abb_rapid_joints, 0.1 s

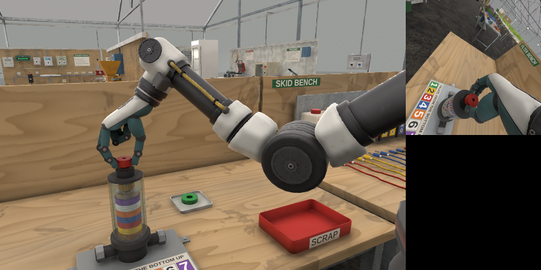R joints 45 5 82 25 -95 -28, 617 -211 218, 0 -1 -100, 83 56 0, 25, tips 16 27 124, 24 66 125, 6 68 125, -10 41 57, -21 40 52. Torso joints 413. Base. Camera 227 232 413, 41 -88 -24, -91 -41 -1
MoveAbsJ [45.3,5.4,82.2,24.6,-95.1,-27.9], vmax, fine, tool0;
g_MoveTo 25.0;
Set_thumb [16.2,26.9,124.1];
Set_index [23.9,66.4,125.0];
Set_middle [5.7,67.5,124.9];
Set_ring [-9.5,41.0,57.0];
Set_little [-21.4,40.4,51.9];
Set_torso [412.8];
Set_base [0.0,0.0,0.0];

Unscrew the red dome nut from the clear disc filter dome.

MoveAbsJ [53.4,9.2,68.0,40.2,-101.3,-52.0], vmax, fine, tool0;
g_MoveTo 10.0;
Set_thumb [14.4,37.4,122.0];
Set_index [23.0,61.6,124.2];
Set_middle [5.8,62.8,124.1];
Set_ring [-10.5,41.9,56.2];
Set_little [-21.0,40.3,52.0];
Set_base [0.1,-0.1,0.0];
